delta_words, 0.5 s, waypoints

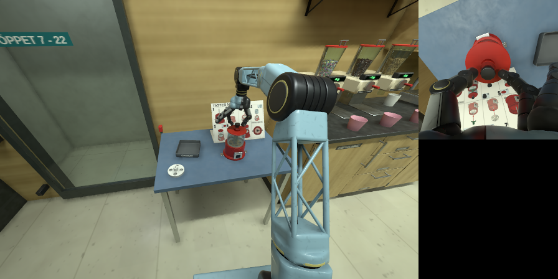R 176 456 819, 0 100 0, -98 0 17, 43, tips 0 -34 176, 30 123 158, 0 32 178, -30 124 158. Base. Head -6 35. Camera 703, 0 58 81, 100 0 0

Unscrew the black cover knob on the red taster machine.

R right 0 cw 50 open 1t500500500i500501499m500500500r500500500 B500500500
